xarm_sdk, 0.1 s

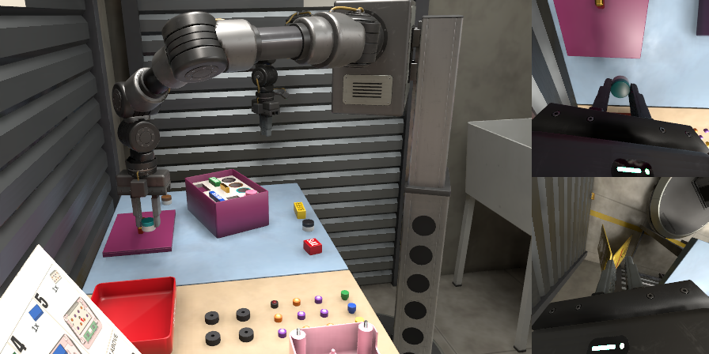R 461 -280 133, 0 0 -100, -84 54 0, 19. L 500 478 101, 0 1 -100, -96 -26 -1, 31. Base. Camera -83 1327 553, 30 -89 -33, -95 -32 -2
right.set_servo_cartesian([460.6, -280.2, 132.7, -179.9, 0.0, -122.8])
right.set_gripper_position(145)
left.set_servo_cartesian([500.0, 478.3, 101.4, -179.7, 0.3, -74.7])
left.set_gripper_position(238)
base.move(0.0, 0.0, 0.0)

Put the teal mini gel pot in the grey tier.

right.set_servo_cartesian([461.2, -280.4, 132.4, -179.9, 0.0, -122.8])
left.set_servo_cartesian([479.7, 428.3, 114.2, -180.2, 0.4, -79.2])
left.set_gripper_position(181)
